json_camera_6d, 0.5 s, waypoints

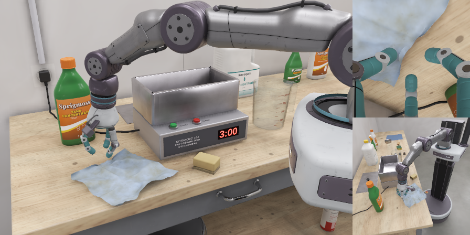R -188 80 842, -12 88 45, -75 -38 54, 35, tips 0 -24 123, 21 12 123, -21 12 123. Camera 461, -1 -92 -40
{"arm": {"position": [-0.188, 0.080, 0.842], "rotation": [-0.651, 0.277, -0.706, -0.750, -0.376, 0.544], "gripper": 0.035, "thumb": [0.000, -0.024, 0.123], "index": [0.021, 0.012, 0.123], "middle": [-0.021, 0.012, 0.123]}}

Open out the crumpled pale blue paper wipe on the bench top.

{"arm": {"position": [-0.196, 0.109, 0.858], "rotation": [-0.651, 0.274, -0.708, -0.750, -0.375, 0.545], "gripper": 0.040, "thumb": [0.000, -0.027, 0.123], "index": [0.023, 0.013, 0.123], "middle": [-0.023, 0.013, 0.123]}}
